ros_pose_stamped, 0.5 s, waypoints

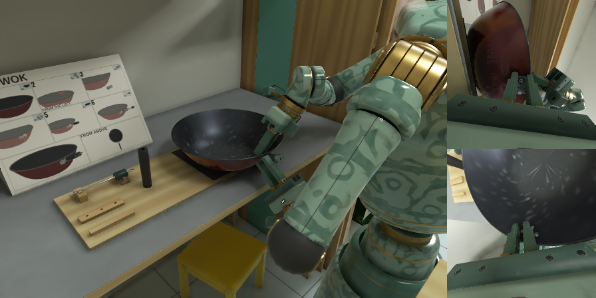R 370 157 98, 35 39 -85, 0 -91 -42, 9. L 349 172 76, 81 -19 56, -57 1 82, 16. Base. Camera 24 830 537, 49 -71 -50, -82 -57 1
right_pose: {position: {x: 0.3701, y: 0.1565, z: 0.0984}, orientation: {x: -0.961, y: 0.037, z: -0.175, w: 0.211}}
right_gripper: {position: 0.0086}
left_pose: {position: {x: 0.3486, y: 0.1716, z: 0.0762}, orientation: {x: 0.385, y: 0.267, z: 0.588, w: 0.659}}
left_gripper: {position: 0.0157}
base: {forward: 0.0000, left: 0.0000, turn_left: 0.000}

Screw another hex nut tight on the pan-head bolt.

right_pose: {position: {x: 0.3703, y: 0.1565, z: 0.0980}, orientation: {x: -0.961, y: 0.037, z: -0.176, w: 0.210}}
right_gripper: {position: 0.0065}
left_pose: {position: {x: 0.3504, y: 0.1700, z: 0.0744}, orientation: {x: 0.300, y: 0.361, z: 0.393, w: 0.791}}
left_gripper: {position: 0.0121}
base: {forward: -0.0002, left: 0.0000, turn_left: 0.000}
